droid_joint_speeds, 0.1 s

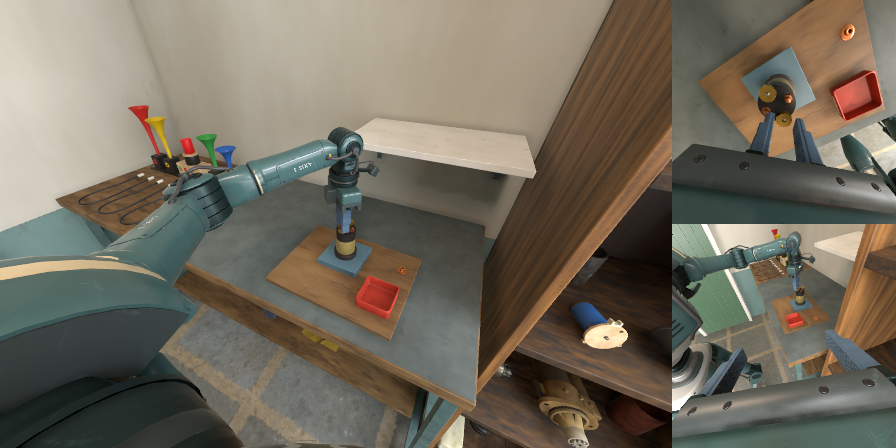R joints 32 56 4 114 -58 87 -39, 383 -227 356, 13 89 -43, 99 -11 7, 110. L joints 75 45 -67 75 -104 99 -12, 549 324 150, 0 1 -100, -62 -79 0, 27. Torso joints 445. Base. Head 34 36. Camera 102 48 535, 67 45 -59, 55 -83 0

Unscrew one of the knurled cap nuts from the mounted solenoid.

[0.00, 0.00, 0.00, 0.00, 0.00, 0.00, 0.00, 0.00, 0.05, 0.05, -0.11, 0.07, 0.04, -0.08, -2.08, 0.75, 0.000, 0.000, 0.000, 0.00, 0.00, 0.00]
